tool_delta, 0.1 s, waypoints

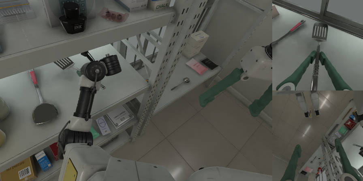R 291 309 222, 0 100 0, -99 0 12, 124. L -187 637 582, -62 67 40, 54 1 84, 11. Camera 699, 12 78 61, 99 -15 0

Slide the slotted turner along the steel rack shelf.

R500500500 L491577483489496513489
